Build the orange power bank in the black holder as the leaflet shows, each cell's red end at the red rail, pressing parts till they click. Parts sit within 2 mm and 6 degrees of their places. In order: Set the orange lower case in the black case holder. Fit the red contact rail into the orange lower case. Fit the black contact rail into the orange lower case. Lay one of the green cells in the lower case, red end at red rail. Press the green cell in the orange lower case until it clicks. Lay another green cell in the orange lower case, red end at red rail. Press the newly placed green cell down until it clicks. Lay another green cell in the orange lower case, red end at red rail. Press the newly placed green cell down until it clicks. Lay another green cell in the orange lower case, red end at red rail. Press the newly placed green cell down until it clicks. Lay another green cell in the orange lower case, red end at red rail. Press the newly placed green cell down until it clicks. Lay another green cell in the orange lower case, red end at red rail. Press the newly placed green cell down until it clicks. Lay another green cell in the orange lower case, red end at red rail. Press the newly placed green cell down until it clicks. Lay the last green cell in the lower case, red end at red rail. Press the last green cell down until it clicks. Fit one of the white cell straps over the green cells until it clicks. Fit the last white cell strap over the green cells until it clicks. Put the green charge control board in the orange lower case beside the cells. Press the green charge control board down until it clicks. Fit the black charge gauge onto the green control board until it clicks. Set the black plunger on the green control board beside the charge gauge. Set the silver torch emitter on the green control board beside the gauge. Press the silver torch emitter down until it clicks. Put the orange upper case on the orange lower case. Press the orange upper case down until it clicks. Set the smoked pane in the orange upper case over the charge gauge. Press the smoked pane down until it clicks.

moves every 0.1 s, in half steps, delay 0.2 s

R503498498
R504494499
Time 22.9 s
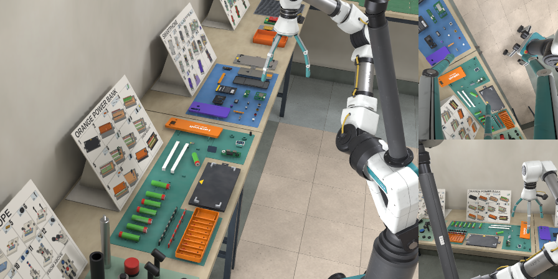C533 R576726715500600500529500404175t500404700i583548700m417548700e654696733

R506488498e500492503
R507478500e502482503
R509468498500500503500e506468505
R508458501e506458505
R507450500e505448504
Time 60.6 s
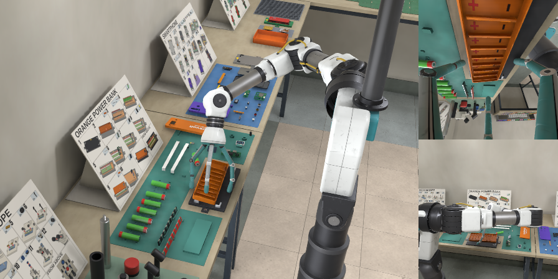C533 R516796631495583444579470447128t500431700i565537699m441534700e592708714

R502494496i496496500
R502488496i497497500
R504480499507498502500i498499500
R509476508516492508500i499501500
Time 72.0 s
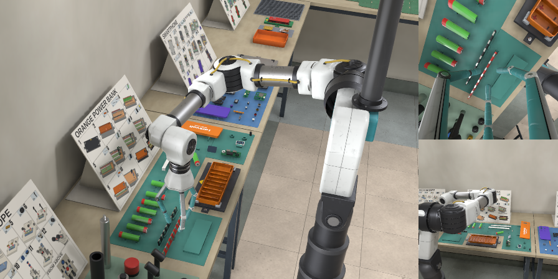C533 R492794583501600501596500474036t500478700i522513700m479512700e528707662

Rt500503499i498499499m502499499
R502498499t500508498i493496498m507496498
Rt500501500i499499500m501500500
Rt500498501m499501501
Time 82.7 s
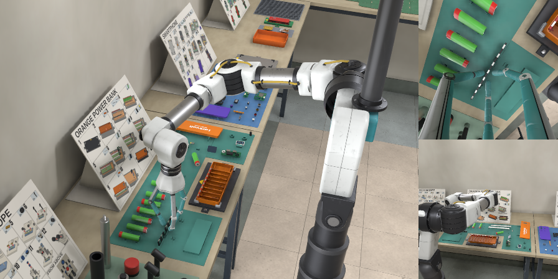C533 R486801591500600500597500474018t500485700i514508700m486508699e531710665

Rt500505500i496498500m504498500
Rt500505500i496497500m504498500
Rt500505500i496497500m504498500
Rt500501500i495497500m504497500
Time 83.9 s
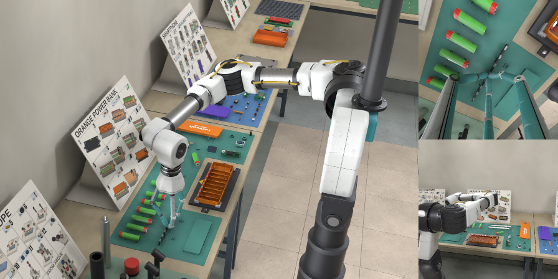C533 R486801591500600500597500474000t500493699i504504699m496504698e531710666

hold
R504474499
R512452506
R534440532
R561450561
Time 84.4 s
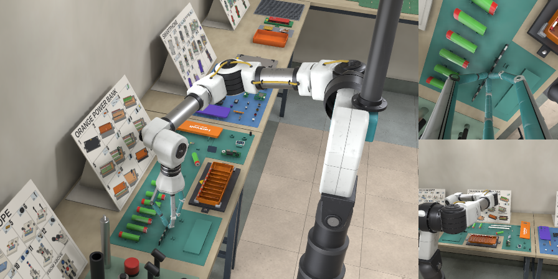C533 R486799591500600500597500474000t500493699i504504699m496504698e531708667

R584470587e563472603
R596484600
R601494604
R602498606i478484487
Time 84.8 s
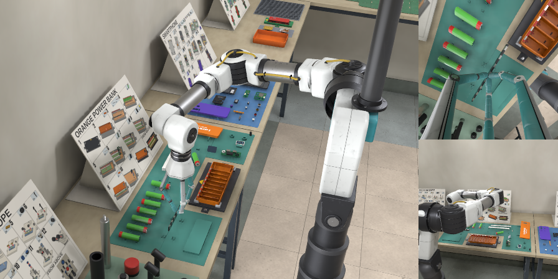C533 R496792602499600500596501474000t500494699i504504699m496504698e540703682

R601498604
R600500602
R595500596
R588500589
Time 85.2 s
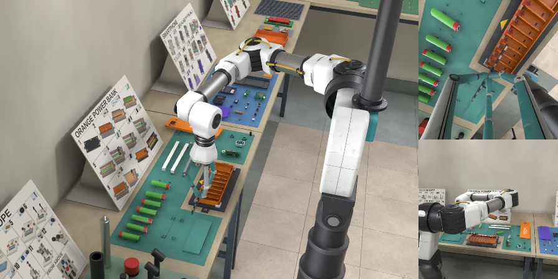C533 R514792621499600499596501474000t500493699i504504699m496504698e558701700

R570504570e594484552
R551508551
R529506525
R513504510
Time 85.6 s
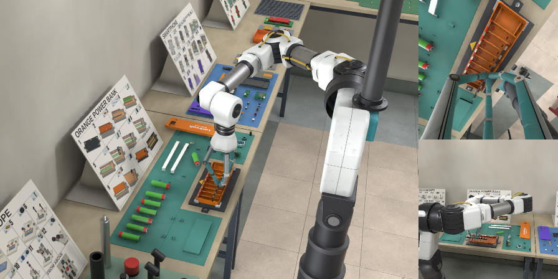C533 R528792636499600499597501474000t500493699i504504699m496504698e575699710

hold
hold
hold
hold
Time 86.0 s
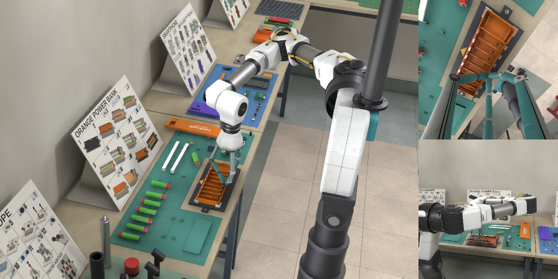C533 R530793639500600500597500474000t500493699i504504699m496504698e577699711

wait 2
R502502499
R500506500
R500510500i478483488
R499512498
R502512496
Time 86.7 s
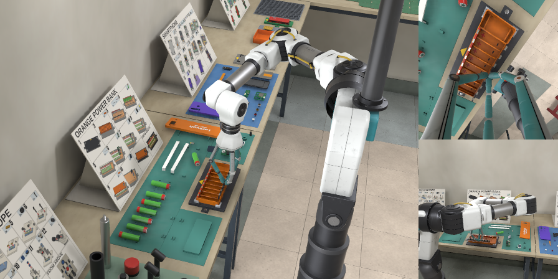C533 R530794639500600500597500474000t500493699i504504699m496504698e577700711

R503510498
R503508498
R503506498t500516494i483487491m517489492
R505504496t500505498i494495498m506496498
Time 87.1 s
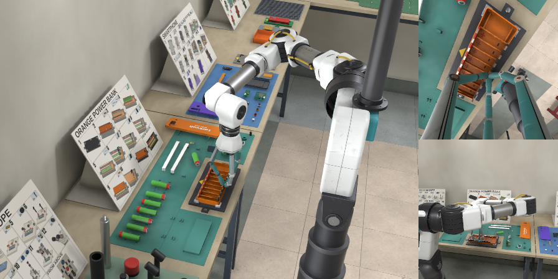C533 R530796639500600500597500474000t500493699i504504699m496504698e577701711

Rt500499500i501500500m499500500
R505504496t500499500i501501500m499501500
Rt500500499i502502501m499502500
Rt500499499i503502500m498502500
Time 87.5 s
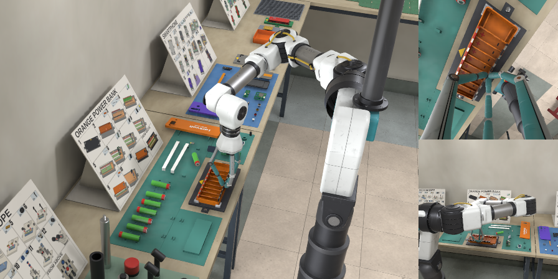C533 R531797639500600500597500474002t500490699i504504698m495504698e577701711

Rt500497500i507504501m496503501
Rt500496500i509505501m495503501
Ri509505502m493503502
Rt500499500i505502501m492504502
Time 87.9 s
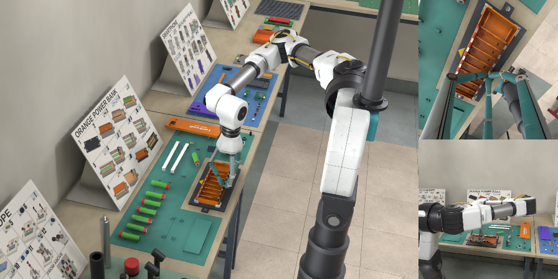C533 R531797639500600500597500474006t500488699i507505698m494504698e577701711

R503500498t500498500m489506503
Rt500497500i501500500m488507503
Rm496502501
Rm501499500
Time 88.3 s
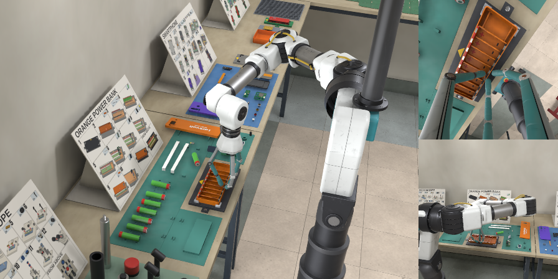C533 R531797639500600500597500474021t500484699i514509699m485509700e577701711

Rm503498499
hold
hold
R482480493501518502500
R459466489501538502500t500496500i503502500m497502500
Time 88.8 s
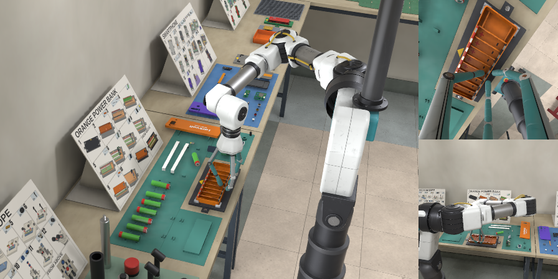C533 R531797639500600500597500474022t500483699i515509699m485509699e577701711

R418466477500568500500t500492500i507504500m493504500
R384480472500590500500e421504459
R358490465500606500500
R349496463500612500500
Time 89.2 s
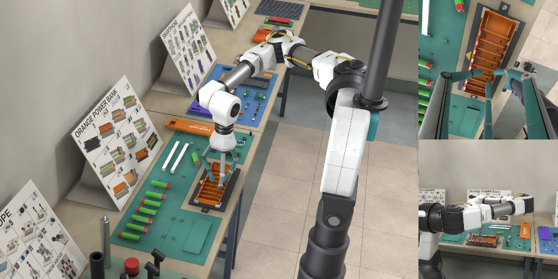C533 R519793636500600500582500443036t500475699i521512699m479512699e569701707

R348496462500616500500
R352498464501614502500
R363498465501606502500
R380500470500592503500
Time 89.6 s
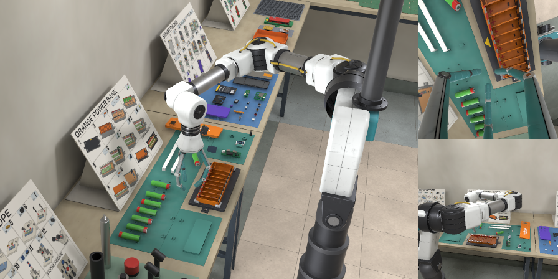C533 R493792630501600500527500404038t500475699i522513699m478513699e551704694

R408506477500572503500
R435510484501554504500
R466510491502532503500
R486504495
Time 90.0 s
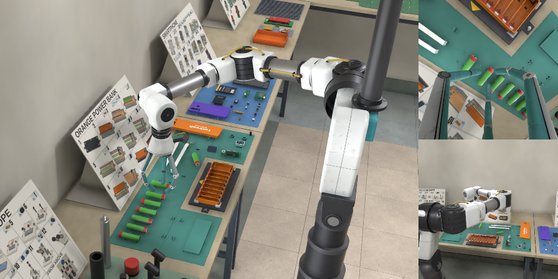C533 R474794626501600500480500402038t500475699i522513699m478513699e541707683

hold
hold
hold
hold
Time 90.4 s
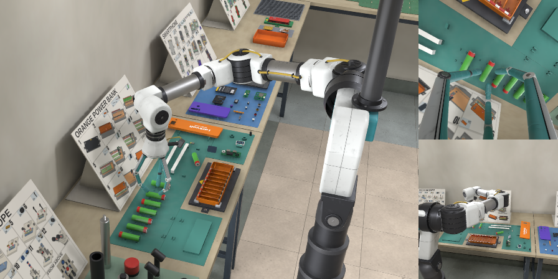C533 R472794626500600501473500404038t500475699i522513699m478513699e540707681

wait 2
R499514496
R499528496498498501500
R501536494
R502530496
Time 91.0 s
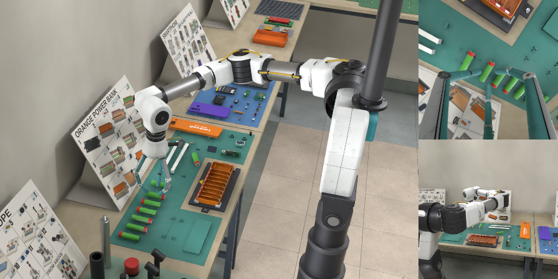C533 R472797625500600500474500404038t500475699i522513699m478513699e540708681

R502520496500500500500
R500512497t500502500i498499500m502499500
R500506497t500507500i493496500m507496500
R502502499t500511500i490494500m510495500
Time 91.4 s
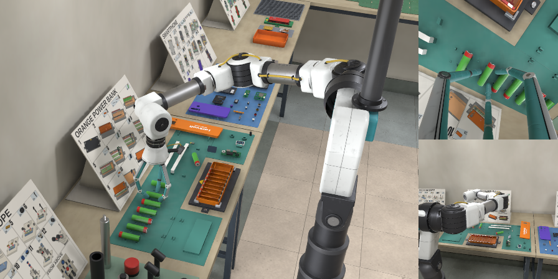C533 R472801625500600500474500403037t500475699i522513699m478512699e540711680

Rt500501500i499499500m501500500
Rt500509496i489493495m511494495
Rt500525490i471483485m529483485
Rt500539482i455473472m544474473
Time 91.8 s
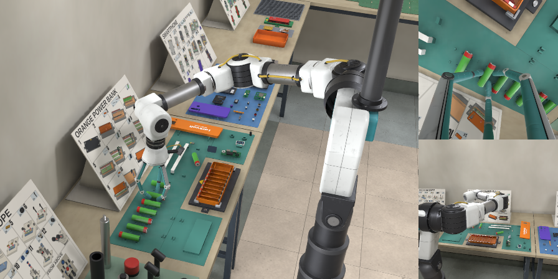C533 R472802625500600500474500403022t500481699i514509698m486509698e540711680

Rt500539482m537475476
Rt500540481i463473474m537474475
Ri463473475
Rm537473475
